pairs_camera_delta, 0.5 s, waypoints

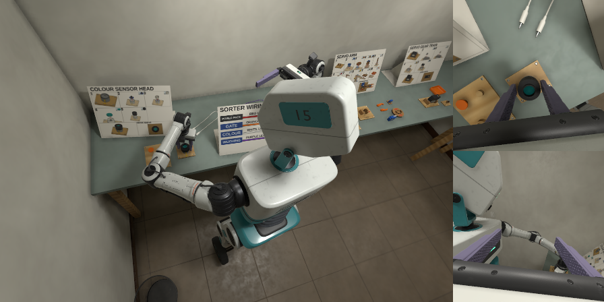R 173 -226 876, -80 52 -31, -61 -68 42, 128. L -238 -21 1279, -9 49 86, 99 15 2, 58. Base. Camera 1165, 10 -49 -86

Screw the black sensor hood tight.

R: position x=+0 y=+0 z=+0 | L: position x=+0 y=+0 z=+1 rotation rx=+2.2 ry=-11.5 rz=-20.3 grip=-40
